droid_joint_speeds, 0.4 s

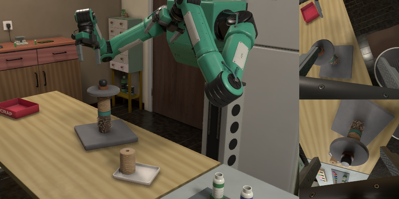R joints 47 43 -28 116 -99 102 118, 539 -214 328, 13 43 -90, -88 -37 -30, 110. L joints 60 32 -29 144 -86 90 -15, 345 52 459, 9 -73 -68, -89 24 -37, 110. Torso joints 730. Base. Camera 1204 1216 659, -54 -78 -32, -82 57 0

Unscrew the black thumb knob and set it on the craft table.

[0.53, -0.34, -0.79, -0.22, -0.07, 0.17, 0.95, 0.00, -0.01, 0.00, 0.00, 0.01, -0.01, 0.00, 0.00, 0.00, 0.005, 0.000, 0.000, 0.000]
